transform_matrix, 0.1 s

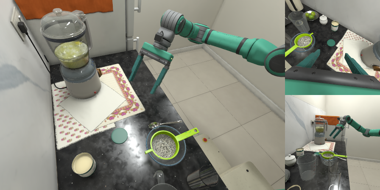R 242 574 207, -32 55 -77, 87 50 -1, 107. Camera -131 771 668, 54 -30 -78, -40 -91 7
matrix: -0.376 0.868 -0.324 0.242 0.673 0.497 0.548 0.574 0.637 -0.012 -0.771 0.207; gripper: 0.107

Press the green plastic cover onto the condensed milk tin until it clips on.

matrix: -0.379 0.881 -0.283 0.214 0.708 0.473 0.524 0.611 0.596 -0.002 -0.803 0.183
